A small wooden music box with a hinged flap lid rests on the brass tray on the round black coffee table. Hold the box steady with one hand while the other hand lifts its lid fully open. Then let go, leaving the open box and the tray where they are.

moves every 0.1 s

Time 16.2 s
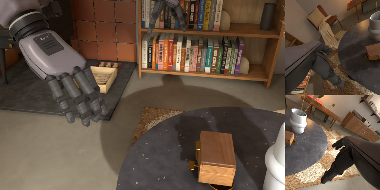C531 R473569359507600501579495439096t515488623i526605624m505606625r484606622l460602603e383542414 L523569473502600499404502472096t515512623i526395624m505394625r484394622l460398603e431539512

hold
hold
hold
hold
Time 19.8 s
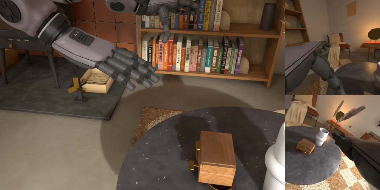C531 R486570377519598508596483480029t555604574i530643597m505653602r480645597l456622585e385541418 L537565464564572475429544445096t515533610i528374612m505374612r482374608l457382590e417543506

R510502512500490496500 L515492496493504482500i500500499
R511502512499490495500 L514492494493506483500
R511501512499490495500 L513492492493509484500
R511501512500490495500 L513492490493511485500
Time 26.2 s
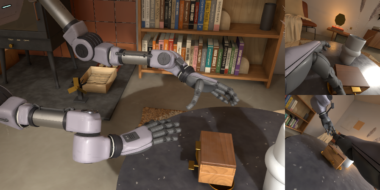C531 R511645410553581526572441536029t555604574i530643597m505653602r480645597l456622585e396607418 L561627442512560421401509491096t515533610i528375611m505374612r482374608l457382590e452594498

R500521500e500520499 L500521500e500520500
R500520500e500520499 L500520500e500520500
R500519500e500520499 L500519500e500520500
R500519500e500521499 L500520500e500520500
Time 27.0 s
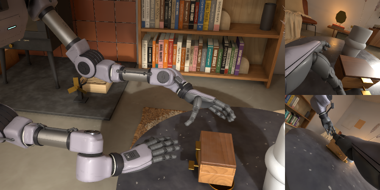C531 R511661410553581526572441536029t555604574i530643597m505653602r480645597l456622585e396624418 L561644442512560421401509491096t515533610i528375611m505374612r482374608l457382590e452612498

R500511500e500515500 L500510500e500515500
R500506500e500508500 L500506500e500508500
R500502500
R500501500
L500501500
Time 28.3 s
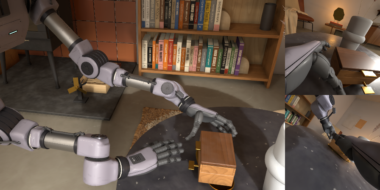C531 R515665412552581526572441537029t555604574i530643597m505653602r480645597l456622585e400626417 L562654433509560420400508495096t515533610i528375611m505374612r482374608l457382590e457609493

R505502503 L502510488
R503502502 L502507492
hold
R501501500 L500501499
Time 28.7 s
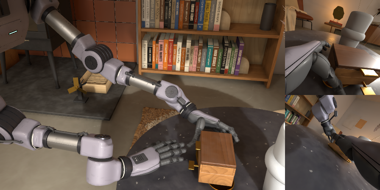C531 R516666413552581526572441537029t555604574i530643597m505653602r480645597l456622585e401625417 L563657429509560420400508495096t515533610i528375611m505374612r482374608l457382590e461603490

hold
hold
R502501501 Lt500498500i500501501m500501501r500501501l501502502
R505502502 Lt500496504i499505504m500505504r500504504l501505505
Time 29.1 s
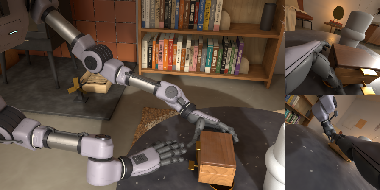C531 R517666413552581526572441537029t555604574i530643597m505653602r480645597l456622585e402625417 L562657429509560420400508495096t515533610i528375611m505374612r482374608l457382591e461603490

R507502503501500500500 L501499499501500499500t500492507i499508507m500508507r501508506l502508507
R508503504 Lt500489507i499510508m500510508r501510508l502509507
R508503503 Lt500489506i499511508m500511508r501511507l502509507
R508503503 Li499507504m500506503r501511507l501505503
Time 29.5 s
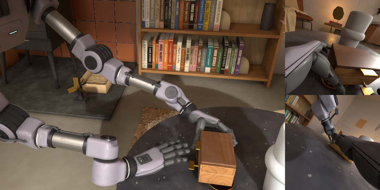C531 R520667414552581527572441536029t555604574i530643597m505653602r480645597l456622585e405623416 L563657429509561421401509495096t515523618i527385619m505385621r483385617l459393600e461603490

R508503503 Lt500506497i499508504m500506503r501505503l501503502
R507503503 Li500506502m500501500r500505503l501503502
R505502502 L500500499500501500500t500504497i500506502m500502500r500504502
R503503501 Lt500502499
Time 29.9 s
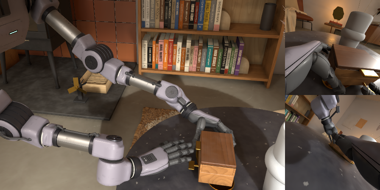C531 R523669416552581527572441536029t555604574i530643597m505653602r480645597l456622585e408621416 L563657429509561421401509495096t515522618i526391622m505389623r484393621l460397603e461602490

R502502501 L498501499t499500500i500505502m500503501r500504500l501503502
R502501500 Lt500498502i500505503r500503500
Lt500496502i500506503
Lt500498501
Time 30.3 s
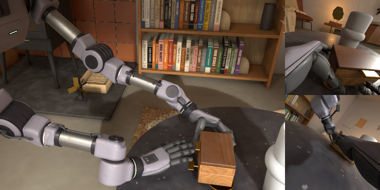C531 R524669416552581527572441536029t555604574i530643597m505653602r480645597l456622585e409620415 L563657429509560421401509495096t515521619i526392623m505392624r484397622l461400604e462602490

Lt500495502i500501500m500500501r500495499l499496498
Lt500494503
hold
hold
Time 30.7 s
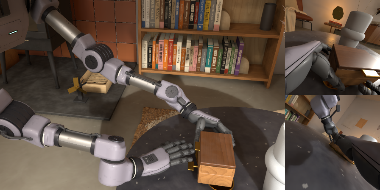C531 R524669416552581527572441536029t555604574i530643597m505653602r480645597l456622585e409620415 L563657429509561421400509495096t515517621i526392623m505392624r484392621l460397603e461602490

hold
Lt500496501i500503501
R500500499 Li500503502
Li500504502
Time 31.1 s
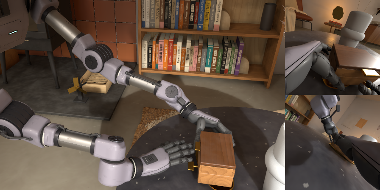C531 R524669416552581527572441536029t555604574i530643597m505653602r480645597l456622585e409620415 L563657429509561421400509495096t515516621i526390623m505392625r484392621l460397603e461602490

hold
hold
R504499497 Li499505502
R507498496
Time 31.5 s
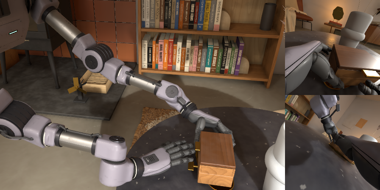C531 R525669416552581527572441536029t555604574i530643597m505653602r480645597l456622585e410619415 L563657430509561421401509495096t515513622i526392623m505392625r484392621l460397603e462602490

R507495496
R504491498
R500487500
R500483500
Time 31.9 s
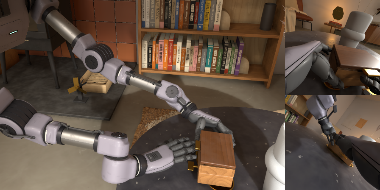C531 R527665415552581527572441536029t555604574i530643597m505653603r480645598l456622585e411618414 L563657429509560421401509495096t515513622i526392624m505392625r484392621l460397603e462602490

R502478499499501500500
R506475499 Lt499500500
R510472498500501501500m500501499
R513470497500501501500 Lt500501500i500503501
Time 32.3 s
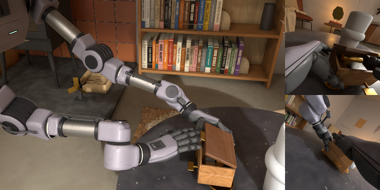C531 R530654415552581526573442536029t555604574i530643597m505654602r480644598l456622585e412618417 L563657429509561421400509495096t514514622i526392624m505392625r484392621l460397603e462602490

R517471495 Li500503500
R521472496500503500500r500501499 Li500503500
R523476497499505500500 Li500502500
R525480498499507500500 Lt501498501i500502500
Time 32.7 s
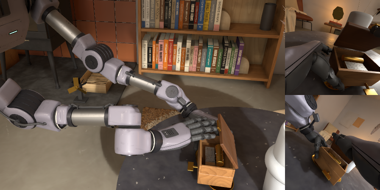C531 R539643413553582523575443532029t555604574i530643597m505654602r480644598l456622585e419611417 L563657429509561421401509495096t515516621i526394624m505392625r484392621l460397603e462602490

R526485498500510501500r500501498 Lt501497501i500502499
R526489499500511501500 Lt501496501i500500499
R523493500499511500500 Li500498498
R520495500499510500500 Li500500499
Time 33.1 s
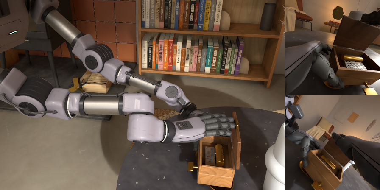C531 R550638413555582514580443520029t555604574i530643597m505654602r480645597l456622585e427602418 L563657429509561421400508495096t516513622i526393623m505392625r484392621l460397603e461602490

R517498501499509500500r500500501
R514499501499507500500 Li500500501
R509500501500504500500r500501500 Lt499501500i500500501
R506500500500503500500r500499500 Li500502502
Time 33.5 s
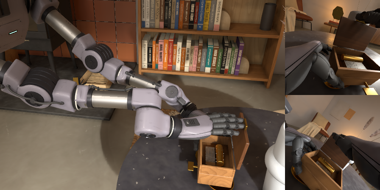C531 R555638413556583510581444513029t555604574i530643597m505654602r480646597l456622585e432595419 L563657429509561421400509495096t515513622i526392623m505392625r484392621l460397603e462602490

Rm500501499 Li500502501
Rm500499500r500499500 Li500501501
hold
R500500499500500500500
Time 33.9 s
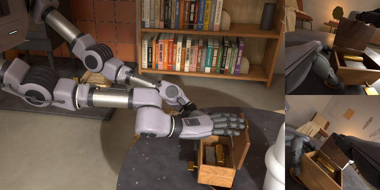C531 R555638413556582509581443513029t555604574i530643597m505653602r480644597l456622585e432593419 L563657429509561421400509495096t515514622i526391623m505392625r484392621l460397603e462602490

hold
Rm500499501
R500500499 Lt501501499i500502500m500499499r500499499l500498499
R495499495500499500500 Lt501506496i501495496m500495497r500495497l499495496
R488498489500498500500 L499499500t500510494i501492494m500492495r499492495l499495496
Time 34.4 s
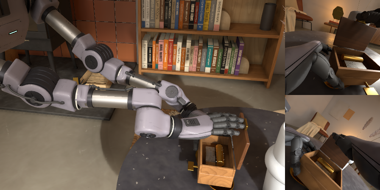C531 R555637412556582509581443513029t555604574i530643597m505652602r480644597l456622585e431595419 L563657429509561421400509495096t515515621i526392623m505391623r484391620l460396602e462602490

R479497482500497501500m500499502 L499498502t500512495i501489492m500489494r499490494l498491493
R472495478500496501500m500501500 L499496505t500511495i501490493m500490493r499490493l497488490
R467495475500495500500 L499491512t500507496i501493495m500492494r499492494
R465494473501494500500m500501499 L498486519
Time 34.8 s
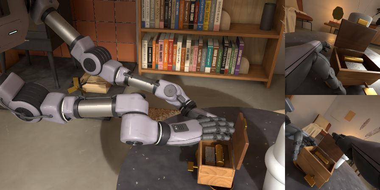C531 R544635403556582512580443518029t555604574i530643597m505653602r480644597l456622585e422608418 L562655432509561421400509495096t515527616i528379614m505379616r482378612l458386594e459607492

R465493472501494500500 L497480528
R467493473500494501500 L496475534t500501498
R471495477500495501500 L496472536
R477496482501496500500 L496474533
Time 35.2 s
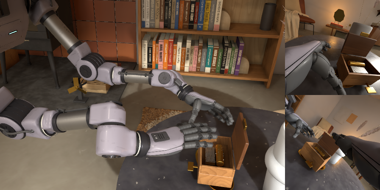C531 R530633392554583516579444524029t555604574i530643597m505653602r480644597l456622585e413616410 L561645445509561421400509495096t515530612i528378613m505376614r482376610l457384593e453616501

R484496487501497500500 L497479527
R489498491 L498485519
R495499494500499500500 L500492510
R499499498500499500500 Ll500498498
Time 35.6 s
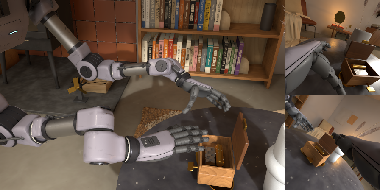C531 R524632388554582518578443526029t555604574i530643597m505653602r480644597l456622585e409619406 L560638454509561421400509495096t515530612i528377613m505376614r482376610l457384592e451619507

hold
hold
hold
hold
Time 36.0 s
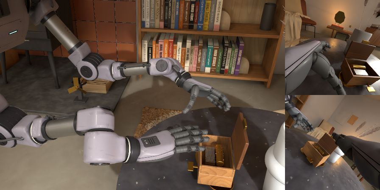C531 R524631388554582518578443527029t555604574i530643597m505653602r480644597l456622585e410619406 L560638454509561421400509495096t515530612i528377613m505376614r482376610l457383592e451619508

hold
hold
hold
hold
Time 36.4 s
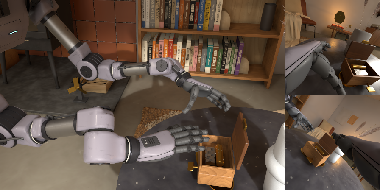C531 R524631388554582518578443527029t555604574i530643597m505653602r480644597l456622585e410619406 L560638454509561421400509495096t515530612i528377613m505376614r482376610l457383592e451619508

hold
hold
hold
hold
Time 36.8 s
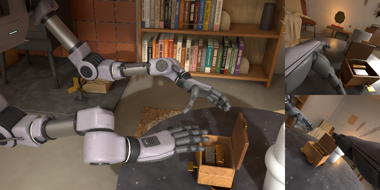C531 R524631388554582518578443527029t555604574i530643597m505653602r480644597l456622585e410619406 L560638454509561421400509495096t515530612i528377613m505376614r482376610l457383592e451619508

done
